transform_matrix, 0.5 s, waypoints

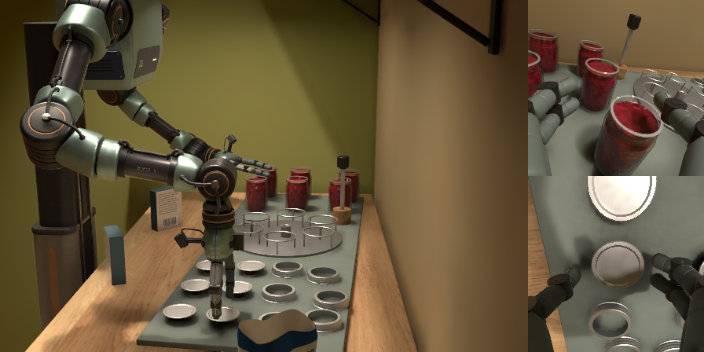R 362 -488 58, 0 0 -100, 1 100 0, 73, tips 0 -46 145, 12 44 147, -12 44 147. L 368 316 126, 89 -44 -14, -41 -89 21, 79, tips 0 49 145, 12 -47 147, -12 -47 147. Base. Camera 541 -1708 587, -8 97 -23, 100 8 -1
right matrix: -1.000 0.011 0.000 0.362 0.011 1.000 0.002 -0.488 0.000 0.002 -1.000 0.058; gripper: 0.073; thumb: 0.000 -0.046 0.145; index: 0.012 0.044 0.147; middle: -0.012 0.044 0.147
left matrix: 0.214 -0.406 0.889 0.368 0.132 -0.889 -0.438 0.316 0.968 0.211 -0.137 0.126; gripper: 0.079; thumb: 0.000 0.049 0.145; index: 0.012 -0.047 0.147; middle: -0.012 -0.047 0.147
base: 0.000 0.000 0.000

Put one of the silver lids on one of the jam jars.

right matrix: -1.000 0.012 0.000 0.362 0.012 1.000 0.002 -0.488 0.001 0.001 -1.000 0.058; gripper: 0.074; index: 0.012 0.045 0.147; middle: -0.012 0.045 0.147
left matrix: 0.091 -0.687 0.721 0.316 -0.076 -0.727 -0.683 0.335 0.993 0.007 -0.119 0.096; gripper: 0.080; index: 0.012 -0.048 0.147; middle: -0.012 -0.048 0.147
